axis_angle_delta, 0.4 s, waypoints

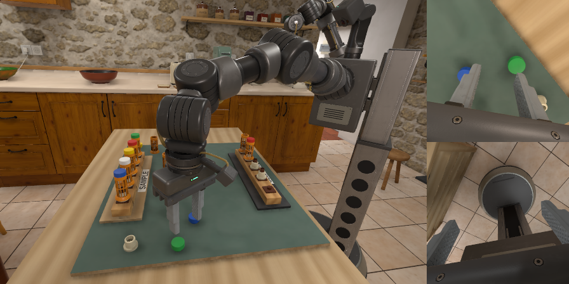R 317 15 1144, 0 0 -100, 0 -100 0, 110. L 184 899 909, 0 -1 -100, 17 98 -1, 45. Base. Camera -49 1160 1222, 52 -76 -38, -82 -58 5

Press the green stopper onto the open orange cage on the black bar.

right position: 0.0 0.0 0.0
left position: -0.5 2.8 -1.2; rotation: 0.87 -0.36 0.35 0.3
base: 0.0 0.0 0.0
